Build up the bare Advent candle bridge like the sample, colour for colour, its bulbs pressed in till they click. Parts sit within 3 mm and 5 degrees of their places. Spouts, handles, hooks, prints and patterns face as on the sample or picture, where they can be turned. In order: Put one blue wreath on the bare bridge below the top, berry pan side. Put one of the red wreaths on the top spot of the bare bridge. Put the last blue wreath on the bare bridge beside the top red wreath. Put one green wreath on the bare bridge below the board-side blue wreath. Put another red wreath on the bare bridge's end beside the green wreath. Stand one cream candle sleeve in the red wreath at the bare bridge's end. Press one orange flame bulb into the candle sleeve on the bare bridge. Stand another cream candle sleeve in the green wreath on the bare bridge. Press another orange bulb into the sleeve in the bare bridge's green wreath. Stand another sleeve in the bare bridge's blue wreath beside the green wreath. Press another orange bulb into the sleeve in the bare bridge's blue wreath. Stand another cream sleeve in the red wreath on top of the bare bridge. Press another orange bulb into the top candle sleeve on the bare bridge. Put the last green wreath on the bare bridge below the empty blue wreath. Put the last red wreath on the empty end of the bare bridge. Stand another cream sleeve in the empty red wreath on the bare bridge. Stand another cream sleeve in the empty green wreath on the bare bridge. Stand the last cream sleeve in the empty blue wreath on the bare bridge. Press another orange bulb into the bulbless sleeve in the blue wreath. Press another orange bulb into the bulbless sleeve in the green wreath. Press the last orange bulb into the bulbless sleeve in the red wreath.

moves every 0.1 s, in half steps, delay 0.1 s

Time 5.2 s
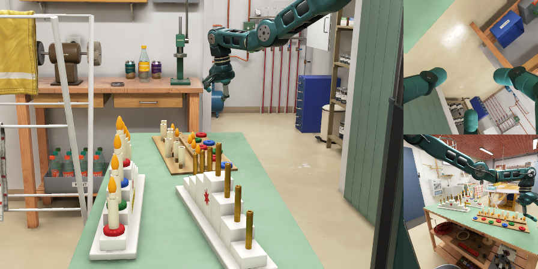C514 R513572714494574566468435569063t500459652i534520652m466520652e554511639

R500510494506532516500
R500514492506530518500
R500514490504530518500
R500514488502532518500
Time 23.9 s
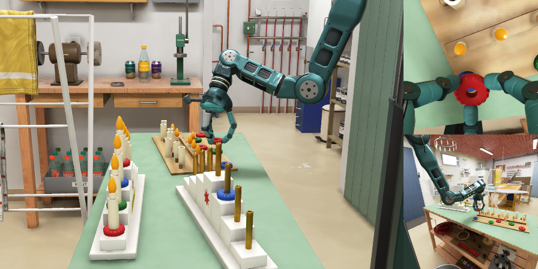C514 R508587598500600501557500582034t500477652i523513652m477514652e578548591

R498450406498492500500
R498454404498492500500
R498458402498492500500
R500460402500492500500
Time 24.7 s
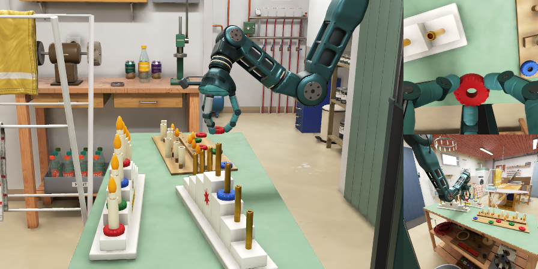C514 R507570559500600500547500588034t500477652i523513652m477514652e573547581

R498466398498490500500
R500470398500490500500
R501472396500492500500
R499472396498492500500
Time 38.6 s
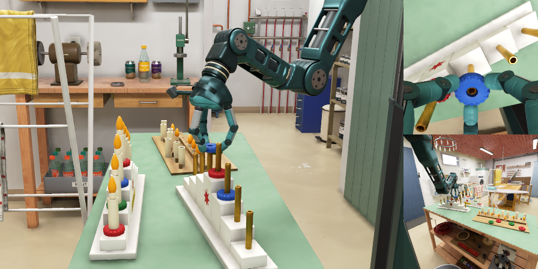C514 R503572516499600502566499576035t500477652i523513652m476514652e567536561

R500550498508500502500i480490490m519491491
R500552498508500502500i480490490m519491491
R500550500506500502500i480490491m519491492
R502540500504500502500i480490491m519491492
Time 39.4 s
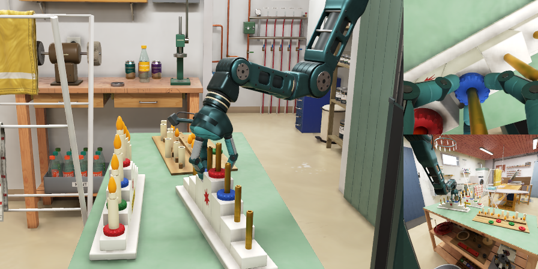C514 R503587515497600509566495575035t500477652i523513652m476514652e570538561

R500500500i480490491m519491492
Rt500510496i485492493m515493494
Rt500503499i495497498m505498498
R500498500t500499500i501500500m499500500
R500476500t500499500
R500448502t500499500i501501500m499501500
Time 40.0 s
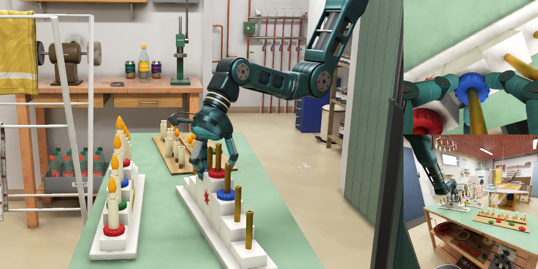C514 R503587516497600509566495575038t500475652i524514652m475514652e570538561

R500418508t500498500i502501500m498501500
R502404516t500493500i505503500m495503500
R501414534t500489500i507504500m493504500
R503436554t500492500i505503500m495503500
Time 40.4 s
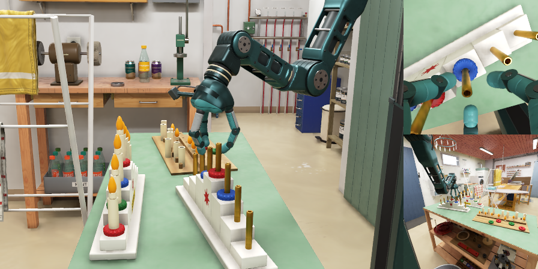C514 R503569518497600508566496575047t500470652i528516652m472516652e568537560

R504464580498500498500
R506488600t500499500
R505508610498502498500
R505520610
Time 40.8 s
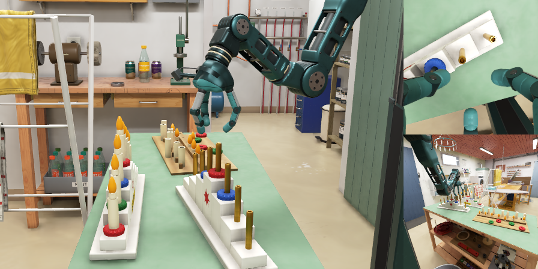C514 R504563536497600507566497575056t500464652i531518652m468519652e568538567

R505528608
R505532606500500498500
R505534606498502498500
R505536606
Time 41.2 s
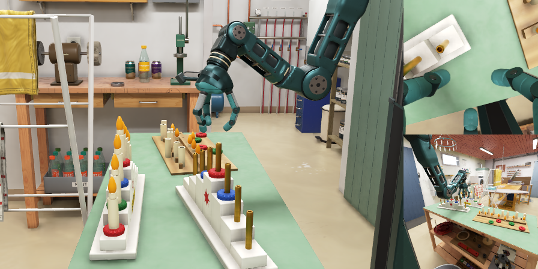C514 R505570562499600505567497575057t500464652i532518652m468519652e576543579

R505540606498500500500
R505542604
R505542604
R506540602500502498500
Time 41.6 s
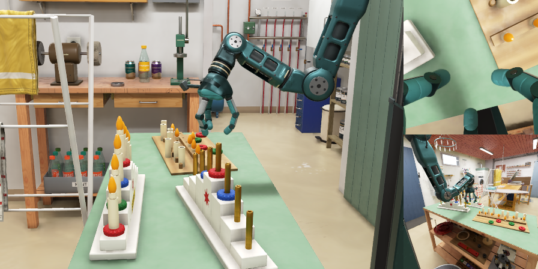C514 R506578581499600504566498575057t500464652i532518652m468519652e579544585

R506542602498502498500
R506544602
R505544604498500500500
R505544604
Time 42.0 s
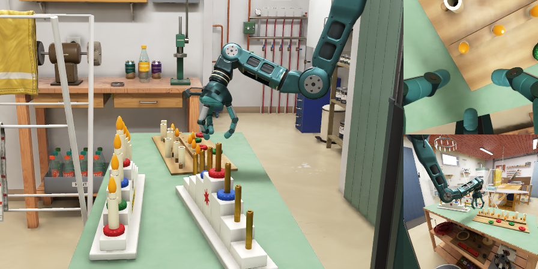C514 R508588606500600502567499574057t500464652i532518652m468519652e579544593

R505546602
R504548600500502500500
R506548598
R506548592500500500500
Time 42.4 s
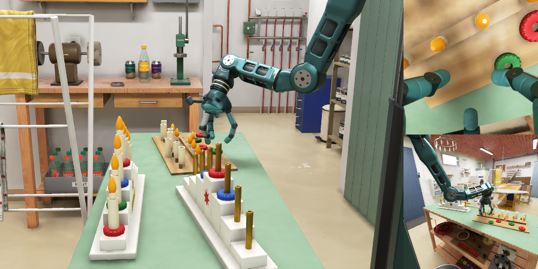C514 R509597625500600500568500574057t500464652i532518652m468519652e576542599

R504546568500500500500
R501538540
R502522516
R502506504500500500500
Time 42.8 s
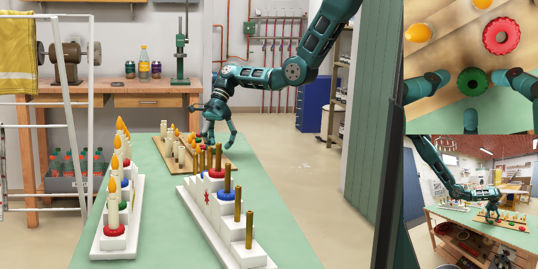C514 R509606637500600500568500574057t500464652i532518652m468519652e572538608

hold
hold
R500512500t500502500i498499500m502499500
R500522500t500505500i496498500m504498500
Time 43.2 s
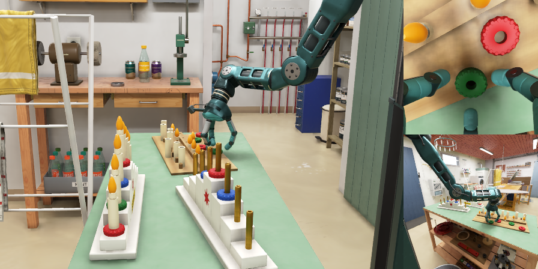C514 R510606638500600500568500574057t500464652i532518652m468519652e572537609

R500522500
R500516500t500505500i496498500m504498500
R500510500t500505500i496498500m504498500
Rm504498500
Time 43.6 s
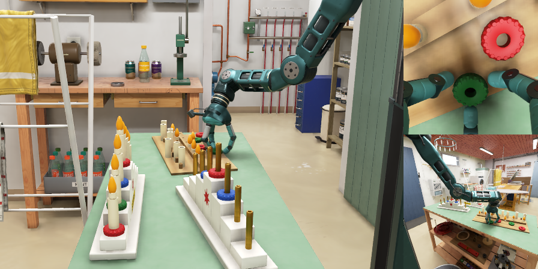C514 R509610638499600500568500574046t500469652i527516652m472516652e571537609

R502508498500500498500t500505500i497498500m504498500
Rt500505500i496498500m499500500
Rt500505500
Rt500505500i496498501
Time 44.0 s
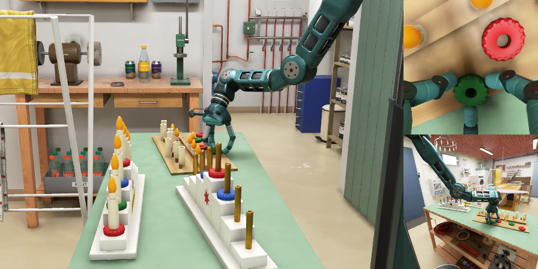C514 R509610638499600500568501574041t500473653i524514652m472516653e571537609

R504508500t500505500
R504504500t500501500i499499500
R504486494t500505497i493496497m508495497
R502464484t500511495i486492493m515491494
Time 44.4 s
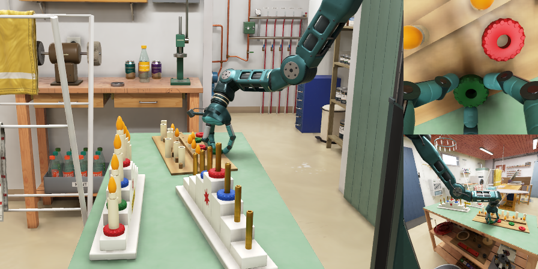C514 R510609637500600500568500574038t500475653i522513653m473516652e571537609

R495442462t500516493i481489490m520489492
R494434436
R492436418
R490442412
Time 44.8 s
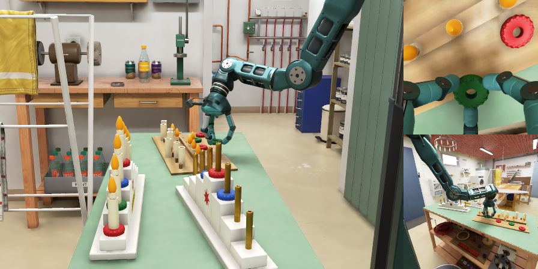C514 R508597628500600500568500574035t500477652i521512652m474515652e574540604

R490450408
R490456406498498500500
R490458404
R488460404
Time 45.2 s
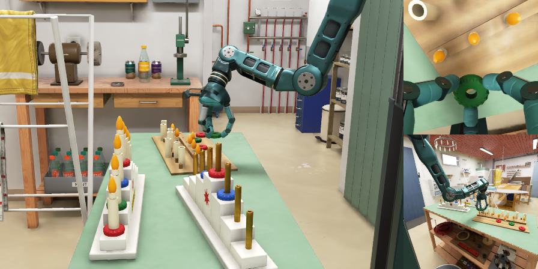C514 R506586606500600500567500574035t500477652i521512652m474515652e577543593

R488462402t500512495i485491492m515492494
R488464402500498500500t500511496i487492494m513493495
R488466402t500510496i488492494m512493496
R488468402i488492494
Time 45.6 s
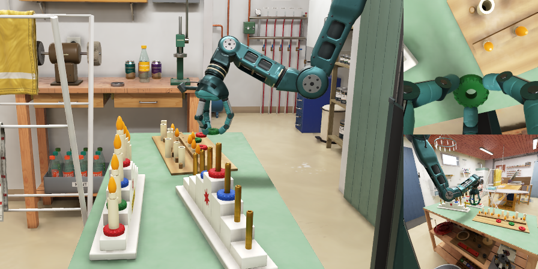C514 R504579587500600501566500575036t500476652i521512652m474515652e577543589

R488472400i488492494
R490474400
R490476398498498500500
R488476398
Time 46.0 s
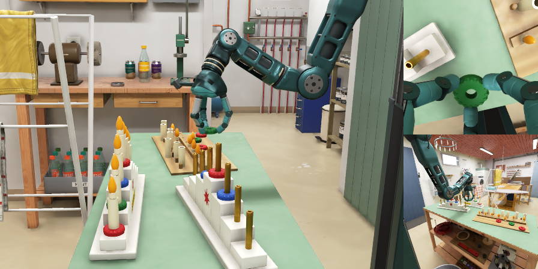C514 R502573566500600501566500575036t500476652i521512652m474515652e574542582

R488480398
R488486398
R488496400500498500500
R490504408i488492494
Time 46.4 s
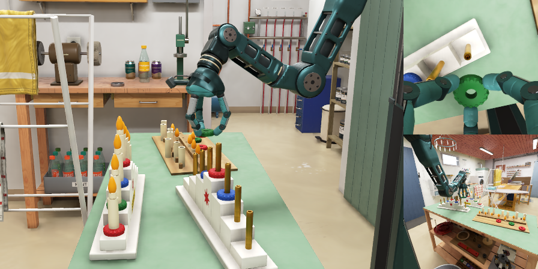C514 R499569541500600501565500576036t500476652i521512652m474515652e568539572

R494514432t500511496i487491494m513492495
R497522460t500512495i486490493m514492494
R498516486i485490493m515491494
R500506498i485490493
